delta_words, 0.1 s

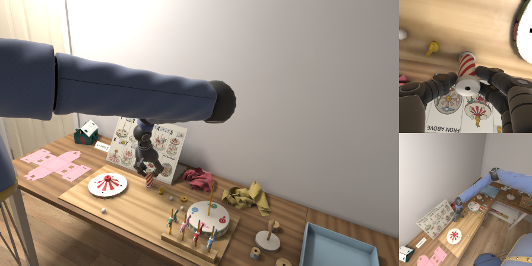R -161 792 1095, 10 96 27, -95 1 32, 28, tips 0 -25 176, 15 26 178, -15 25 178. Base. Camera 1645, 4 45 89, 100 -10 0

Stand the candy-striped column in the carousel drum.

R up 4 close 15t500513496i500489497m500489497 B500500500
